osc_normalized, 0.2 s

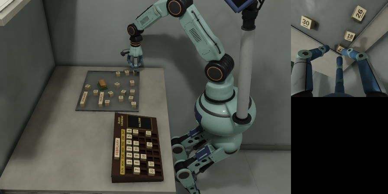R 382 -318 66, 2 0 -100, 3 -100 0, 29, tips 0 -38 147, 13 7 147, -13 8 147. Base. Camera 443 1186 960, -7 -80 -60, -100 7 2

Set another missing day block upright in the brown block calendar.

[-0.005, -0.098, -0.015, -0.008, 0.018, 0.001, 0.59, 0.000, 0.000, 0.000, 0.000, 0.000, 0.000, 0.000, 0.000, 0.000, 0.000, 0.000, 0.000]
